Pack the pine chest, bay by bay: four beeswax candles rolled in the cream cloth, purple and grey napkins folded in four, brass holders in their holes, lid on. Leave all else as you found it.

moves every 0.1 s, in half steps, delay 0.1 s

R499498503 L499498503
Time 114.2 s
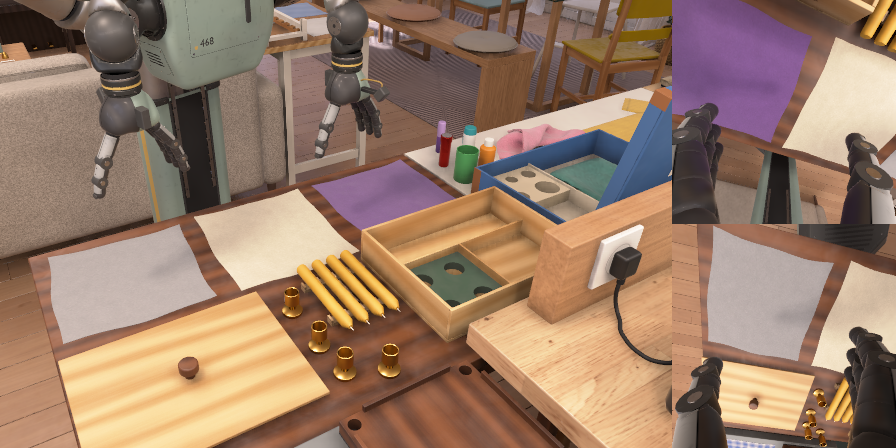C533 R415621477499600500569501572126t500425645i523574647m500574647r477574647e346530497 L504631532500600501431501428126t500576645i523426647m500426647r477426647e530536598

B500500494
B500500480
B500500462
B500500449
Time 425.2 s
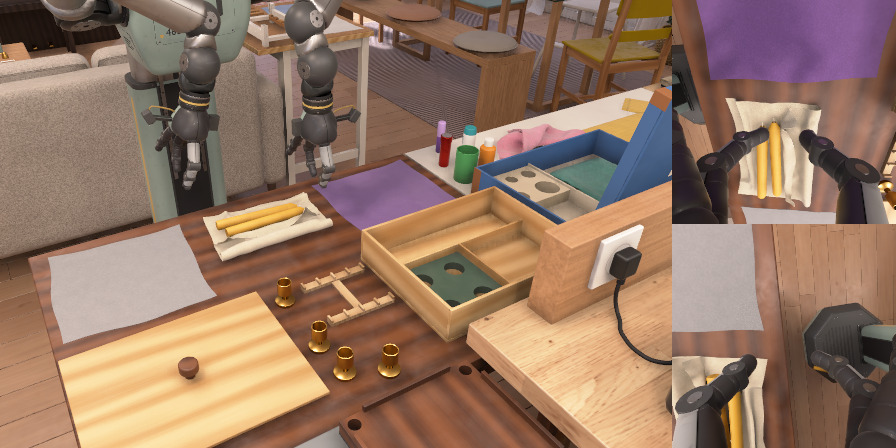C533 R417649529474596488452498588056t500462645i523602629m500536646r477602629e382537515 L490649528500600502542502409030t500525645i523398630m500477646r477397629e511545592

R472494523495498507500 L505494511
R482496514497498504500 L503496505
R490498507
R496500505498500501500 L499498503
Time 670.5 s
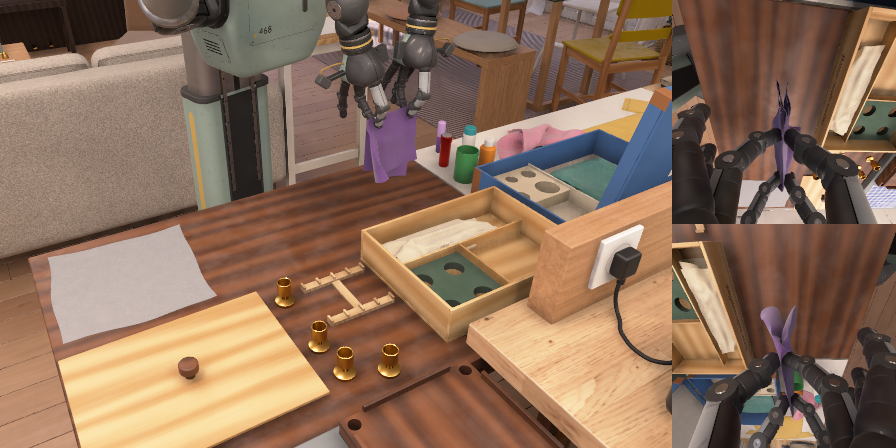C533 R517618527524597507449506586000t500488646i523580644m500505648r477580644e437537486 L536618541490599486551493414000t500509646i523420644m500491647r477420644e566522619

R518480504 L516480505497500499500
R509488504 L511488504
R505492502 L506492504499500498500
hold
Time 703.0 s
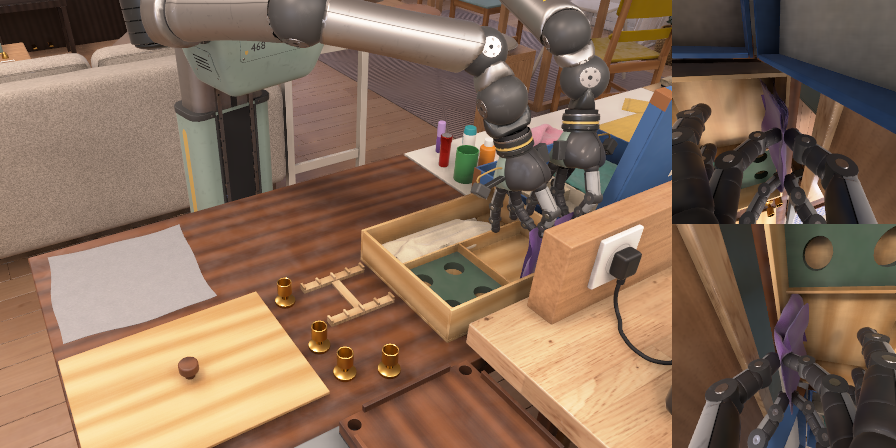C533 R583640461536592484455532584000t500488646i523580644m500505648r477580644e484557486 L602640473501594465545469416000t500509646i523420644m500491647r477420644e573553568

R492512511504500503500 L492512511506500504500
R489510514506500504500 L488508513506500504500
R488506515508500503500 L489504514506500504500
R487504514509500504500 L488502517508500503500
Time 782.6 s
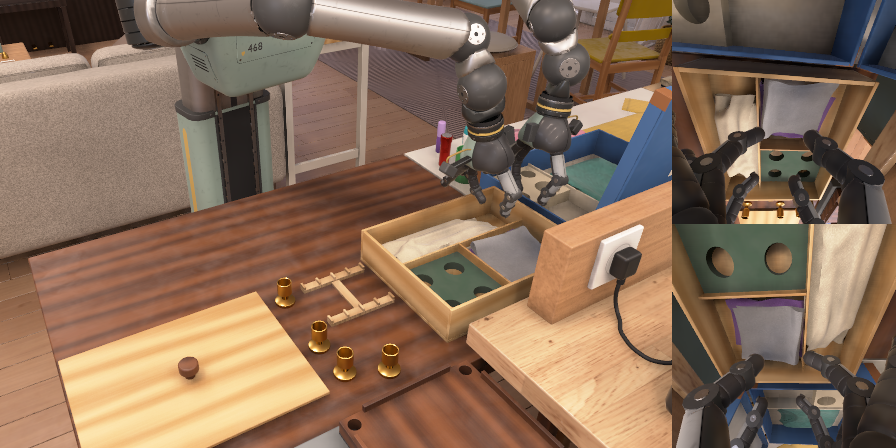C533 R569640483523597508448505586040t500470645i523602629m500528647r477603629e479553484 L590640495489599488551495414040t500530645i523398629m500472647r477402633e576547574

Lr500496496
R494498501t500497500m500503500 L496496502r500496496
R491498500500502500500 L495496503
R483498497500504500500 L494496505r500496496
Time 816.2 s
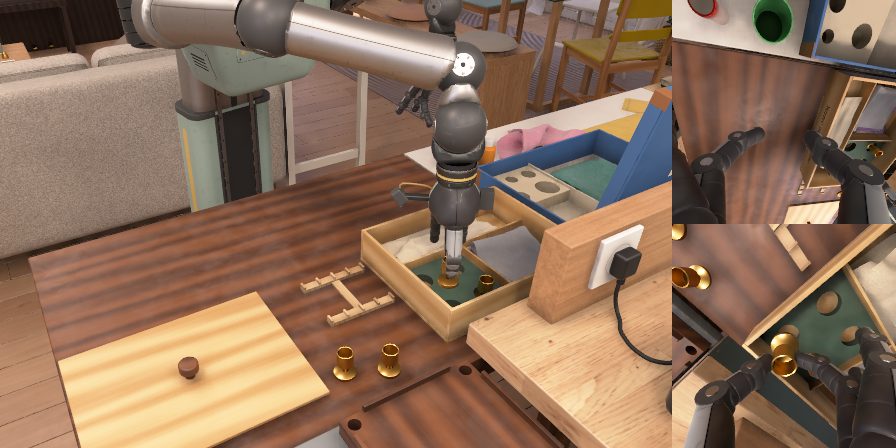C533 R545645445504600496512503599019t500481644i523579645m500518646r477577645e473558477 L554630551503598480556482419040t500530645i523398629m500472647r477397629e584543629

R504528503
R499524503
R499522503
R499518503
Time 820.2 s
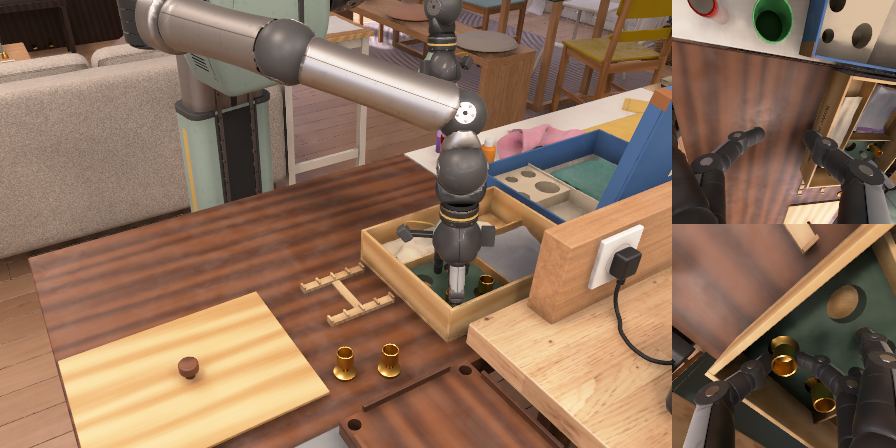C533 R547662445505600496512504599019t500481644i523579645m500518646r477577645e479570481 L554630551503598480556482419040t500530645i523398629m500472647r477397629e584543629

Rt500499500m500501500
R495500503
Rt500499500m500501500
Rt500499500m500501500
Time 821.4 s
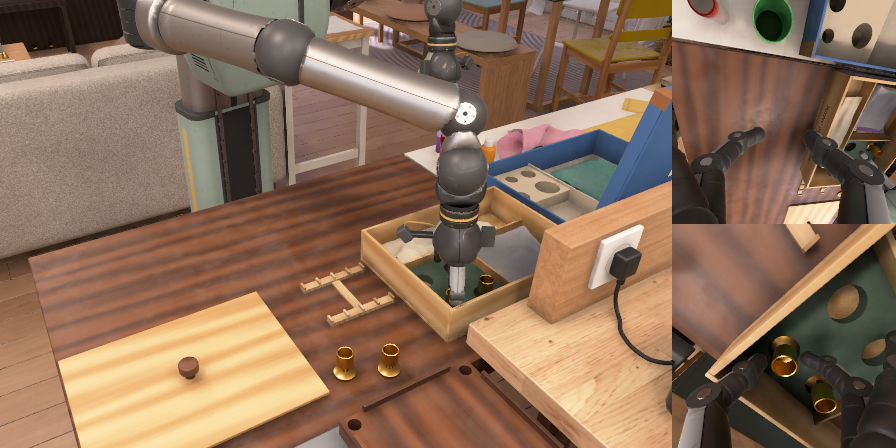C533 R547662445505600496512504599035t500473645i523600632m500525646r477600632e479570481 L554630551503598480556482419040t500530645i523398629m500472647r477397629e584543629

Rr500502498
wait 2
R495496503r500503498
R495490503
R496478500r500504496
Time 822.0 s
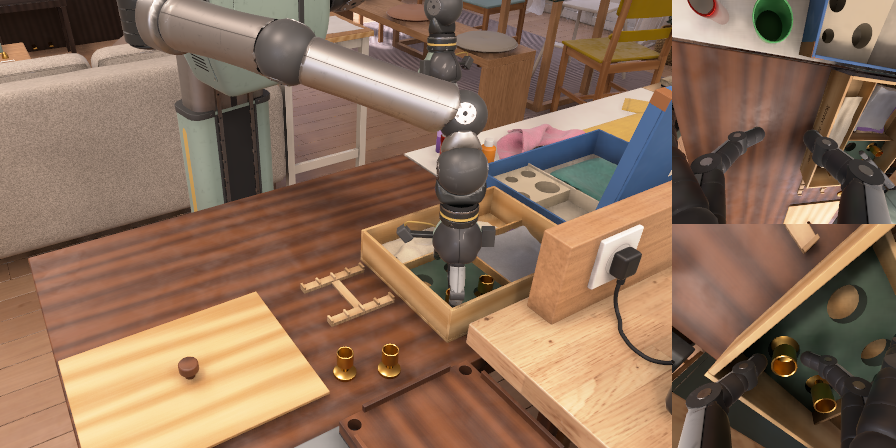C533 R547662445505600496512504599035t500473645i523603629m500525646r477598633e479570481 L554630551503598480556482419040t500530645i523398629m500472647r477397629e584543629

R493466499r500503497
R488452495
R479444486
R469450475502502499500
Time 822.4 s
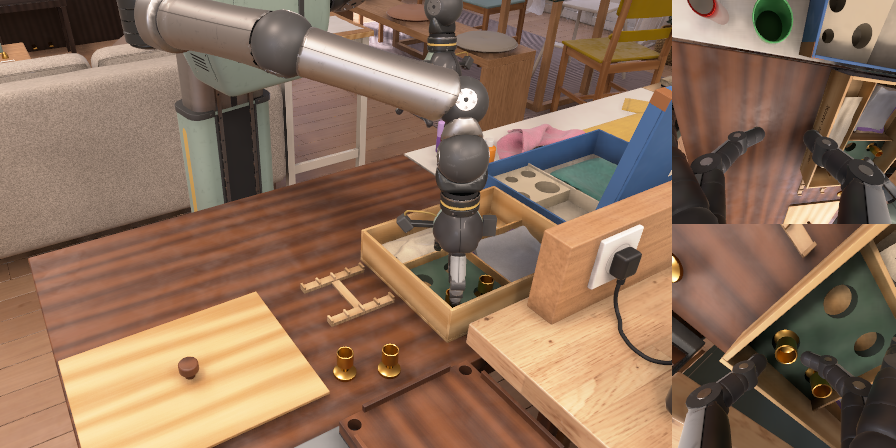C533 R547657445505600496512504599035t500473645i523603629m500525646r477602630e477566480 L554630551503598480556482419040t500530645i523398629m500472647r477397629e584543629

R460462464504506500500
R453480456506512499500
R450494451509518495500
R447500448511522495500
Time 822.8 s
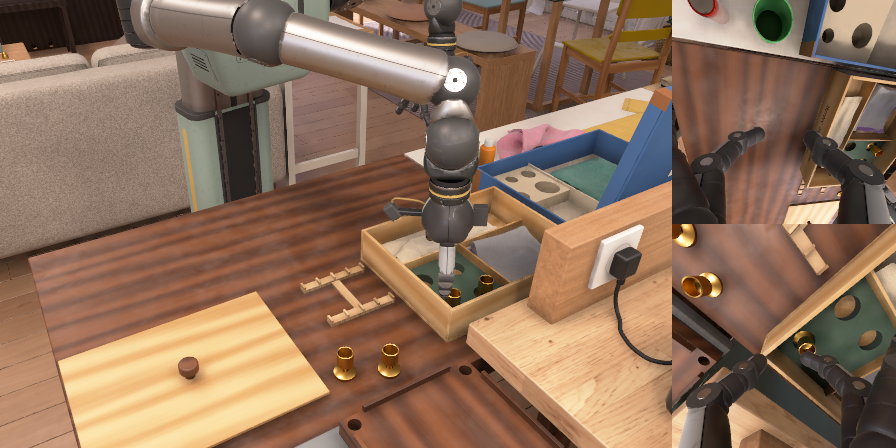C533 R539647437505600498517501599035t500473645i523603629m500525646r477602629e471560474 L554630551503598480556482419040t500530645i523398629m500472647r477397629e584543629

R444502448512522496500
R448504450512520496500
R450504449509520495500
R452512455505512497500
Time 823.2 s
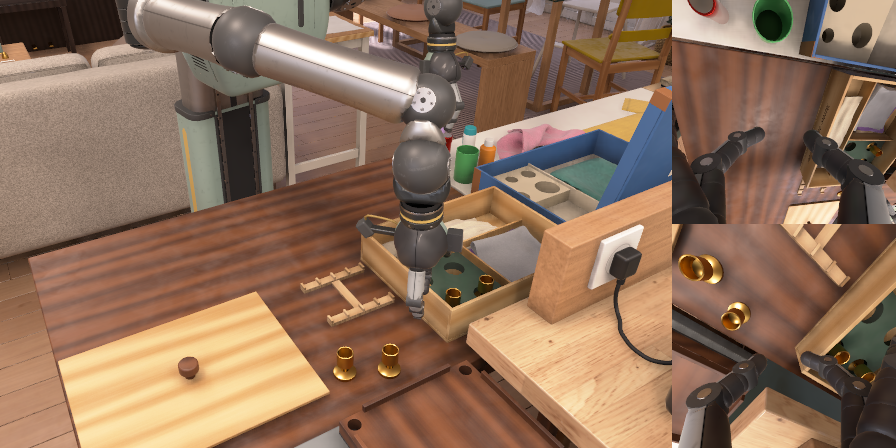C533 R529648425509599505532492594035t500473645i523603629m500525646r477602629e465563469 L554630551503598480556482419040t500530645i523398629m500472647r477397629e584543629

R455522460
R461522468e496518497
R470516477e495512498
R481510489
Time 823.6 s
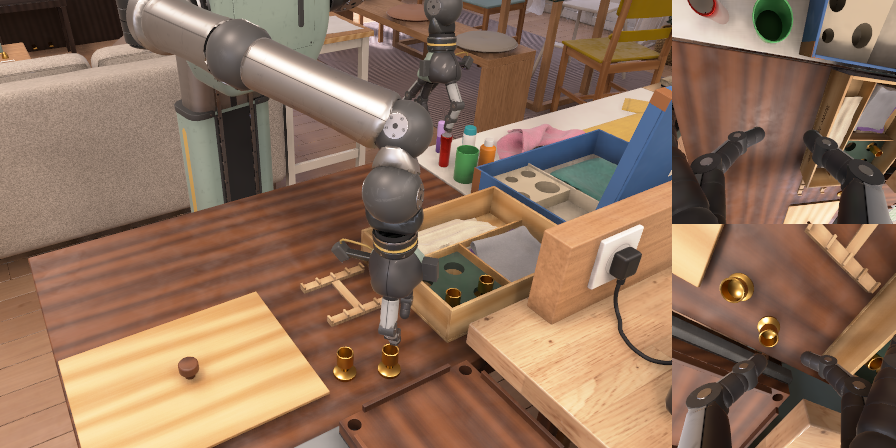C533 R520652416510599507537489592035t500473645i523603629m500525646r477602629e463566467 L554630551503598480556482419040t500530645i523398629m500472647r477397629e584543629

R489504496
hold
hold
hold
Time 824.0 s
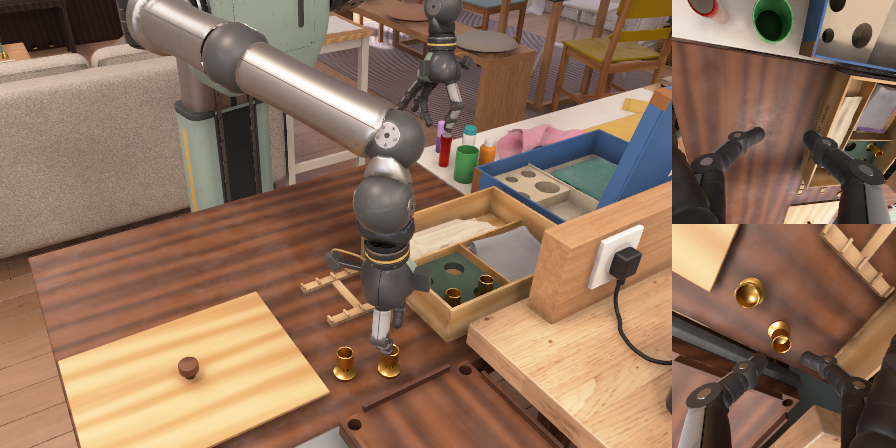C533 R518653414510599507537489592035t500473645i523603629m500525646r477602629e462567466 L554630551503598480556482419040t500530645i523398629m500472647r477397629e584543629

hold
R496500505
R496500506
hold
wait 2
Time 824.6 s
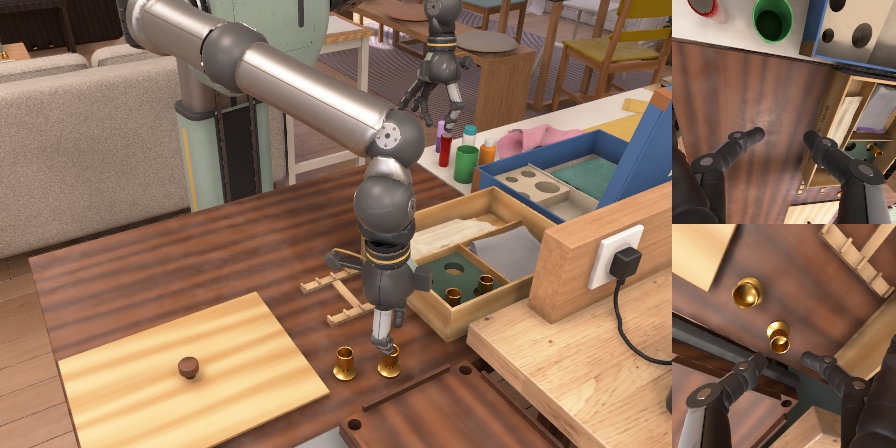C533 R518653414510599507537489592035t500473645i523603629m500525646r477602629e462567466 L554630551503598480556482419040t500530645i523398629m500472647r477397629e584543629

Rt500497500m500504500
Rt500495500m500505500
R495500503
Rt500497500
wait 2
R496500505
R496506505
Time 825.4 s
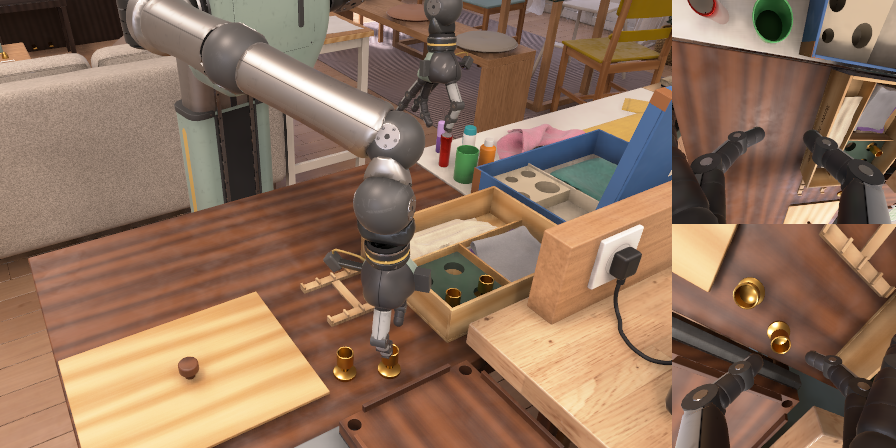C533 R518653414510599507537489592044t500469645i523603629m500530647r477602629e462567466 L554630551503598480556482419040t500530645i523398629m500472647r477397629e584543629

R496512505
R494516505
R493518504
R495520503
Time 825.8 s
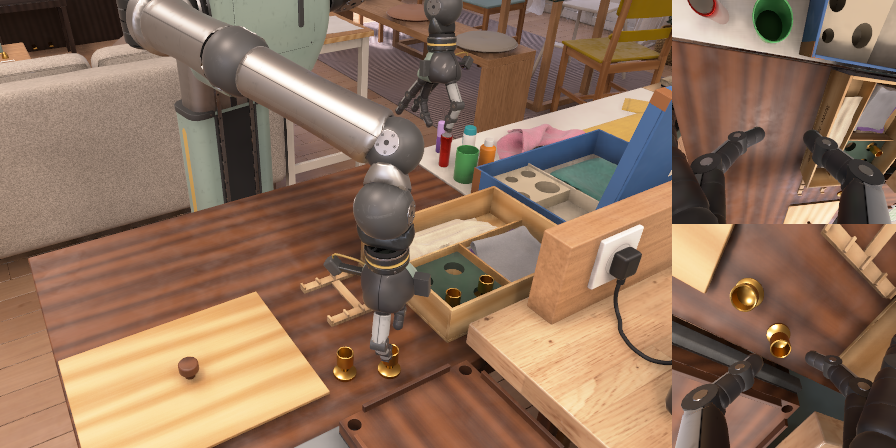C533 R518656414510599507537489592044t500469645i523603629m500530647r477602629e462569466 L554630551503598480556482419040t500530645i523398629m500472647r477397629e584543629

R497520504
R496520505
R496518505
R495512503
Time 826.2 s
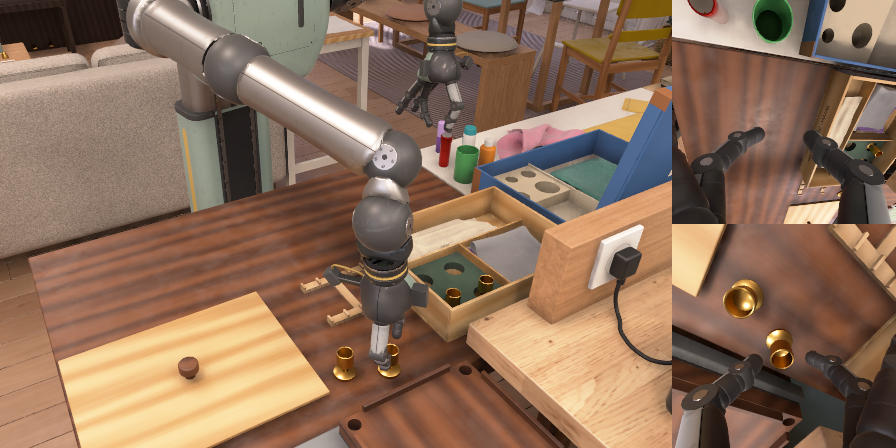C533 R518661414510599507537489592044t500469645i523603629m500530647r477602629e462572466 L554630551503598480556482419040t500530645i523398629m500472647r477397629e584543629

R495508503
hold
R497500504
hold
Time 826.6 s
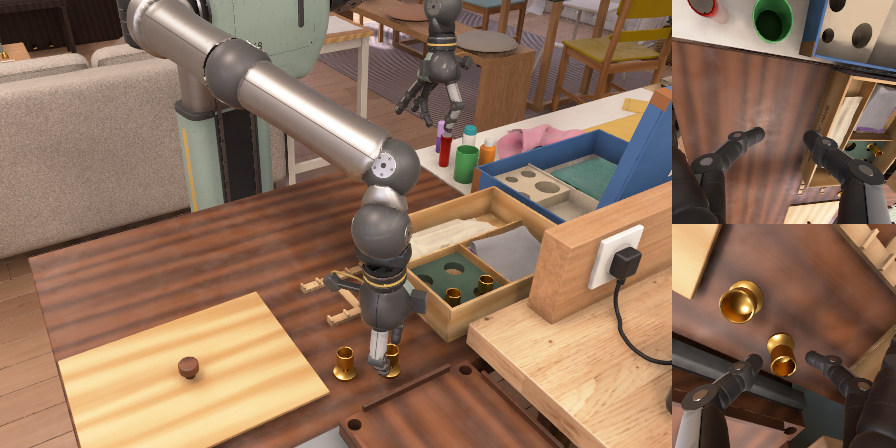C533 R518663414510599507537489592044t500469645i523603629m500530647r477602629e462573466 L554630551503598480556482419040t500530645i523398629m500472647r477397629e584543629

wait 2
Rt500504500m500497500
Rt500505500m500495500
Rt500505500
Rt500505500m500495500
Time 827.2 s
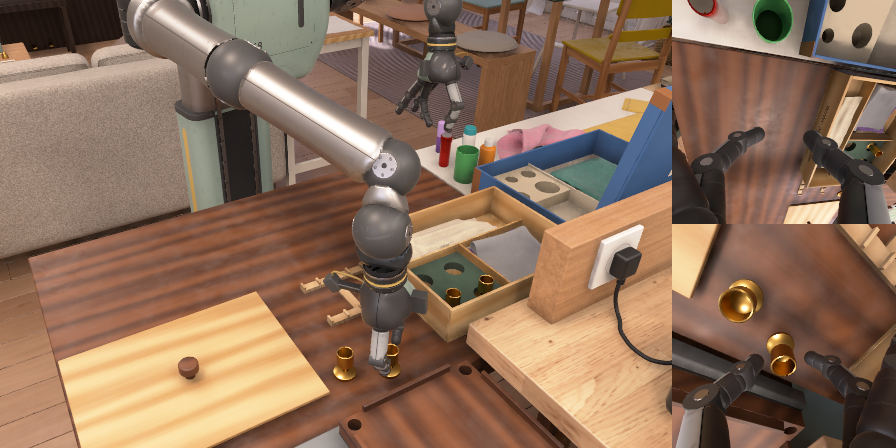C533 R518663414510599507537490592042t500470645i523603629m500529647r477602629e463574467 L554630551503598480556482419040t500530645i523398629m500472647r477397629e584543629

Rt500505500m500495500
Rt500505500m500495500
Rt500505500m500495500
Rt500505500m500495500
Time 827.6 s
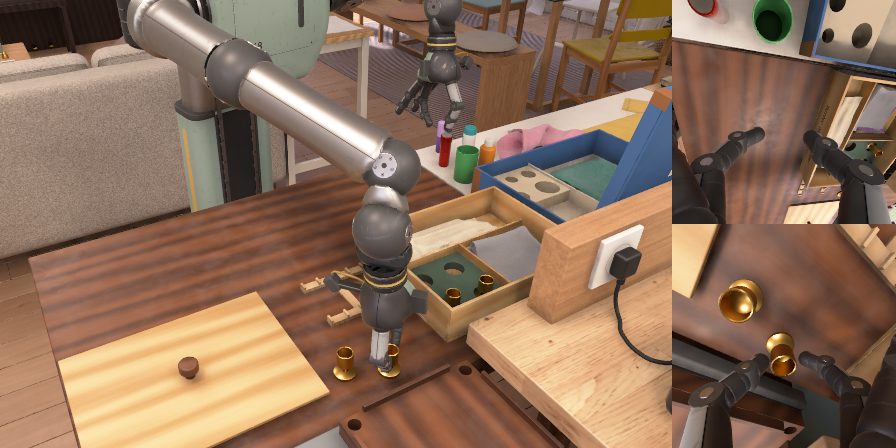C533 R518663414510599507537490592029t500476645i523603629m500522646r477602629e463574467 L554630551503598480556482419040t500530645i523398629m500472647r477397629e584543629

Rt500501500m500495500
Rt500501500m500499500
Rt500504499i500499501m500494498r500499501
Rt500508497i500496503m500489496r500495504
Rt500511496i500493506m500486494r500494505
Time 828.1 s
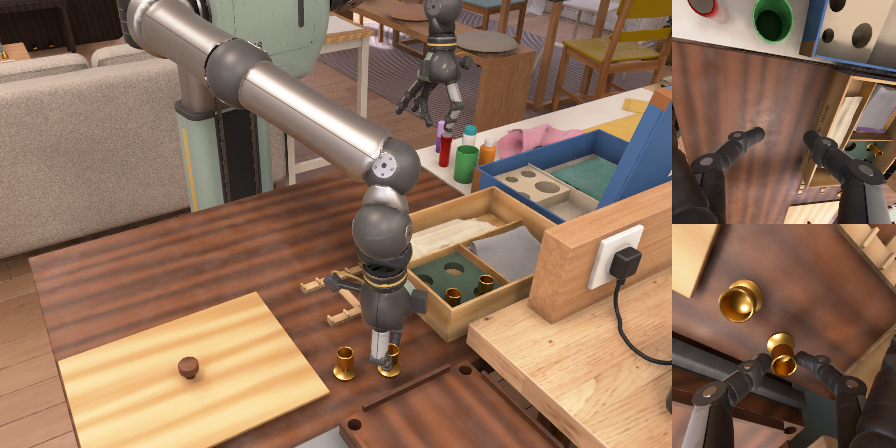C533 R518663414510599507537490592024t500478645i523603629m500519647r477602629e463573467 L554630551503598480556482419040t500530645i523398629m500472647r477397629e584543629

Ri500493505r500494505
Rt500510497i500494505m500486495r500494505
Ri500494505r500493505
Ri500493504r500493505
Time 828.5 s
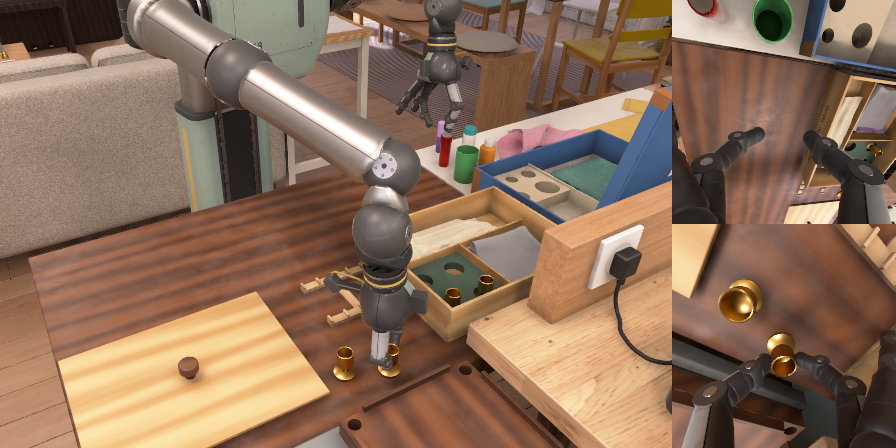C533 R518663414510599507537490592020t500480645i523595635m500517646r477596635e463574467 L554630551503598480556482419040t500530645i523398629m500472647r477397629e584543629

Ri500494504r500493504
Ri500495503r500493504
Ri500493504r500493504
Ri500494503r500493504
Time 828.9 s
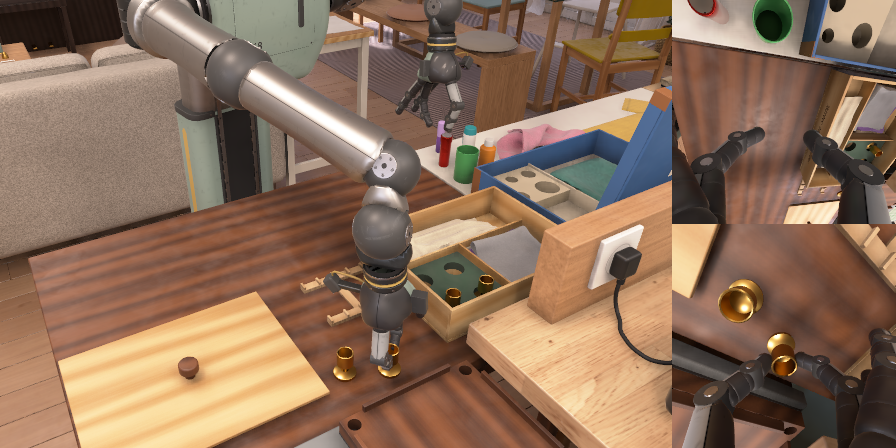C533 R518663414510599507537490592020t500480645i523588640m500518646r477587640e463574467 L554630551503598480556482419040t500530645i523398629m500472647r477397629e584543629

Rr500493504
Ri500496502
Ri500496502
hold
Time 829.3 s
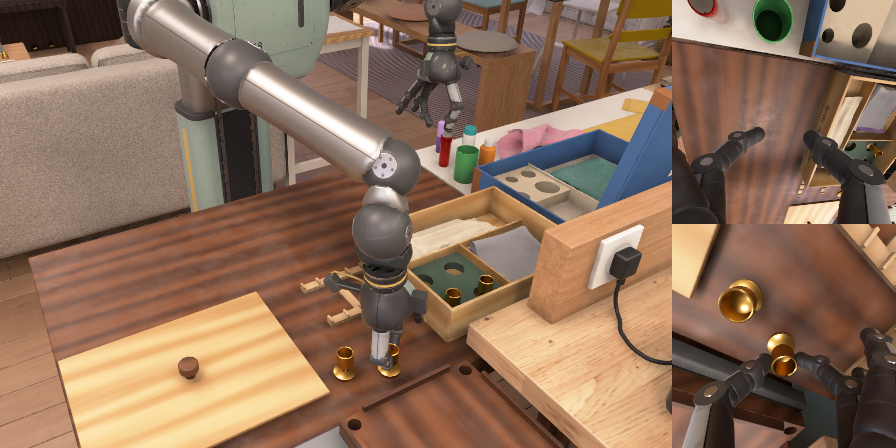C533 R518663414510599507537490592020t500480645i523582643m500518646r477581644e463574467 L554630551503598480556482419040t500530645i523398629m500472647r477397629e584543629

R496496505
R496494505
R495484503500496500500
R495472503500490500500
R497460508500486500500
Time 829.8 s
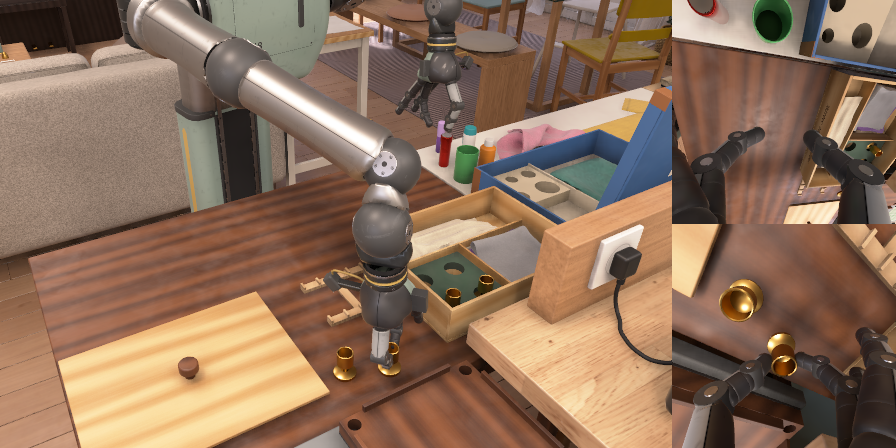C533 R518662414510599507536489593020t500480645i523579645m500518646r477579645e463573466 L554630551503598480556482419040t500530645i523398629m500472647r477397629e584543629

R501448515500486500500
R507440523500488500500
R514444536
R520448548500498500500
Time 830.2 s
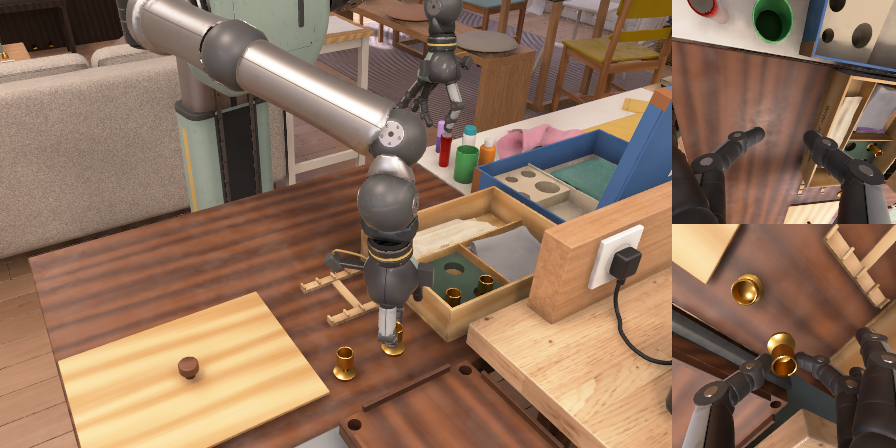C533 R519652417509599508527490596020t500480645i523579645m500518646r477579645e462565466 L554630551503598480556482419040t500530645i523398629m500472647r477397629e584543629

R524456551
R528468555
R531480561
R532492562e505486506
